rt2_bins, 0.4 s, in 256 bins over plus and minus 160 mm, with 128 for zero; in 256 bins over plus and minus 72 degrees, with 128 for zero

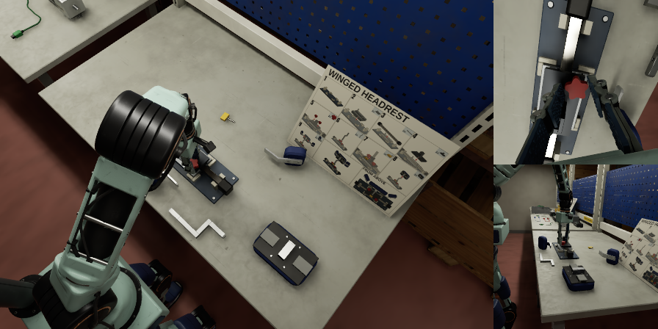R 425 178 935, -1 0 -100, -88 -48 0, 41. Base. Camera 210 -247 1830, 33 30 -90, 68 -73 0

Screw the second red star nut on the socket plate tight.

0 128 128 128 127 127 71 201 128 128 128
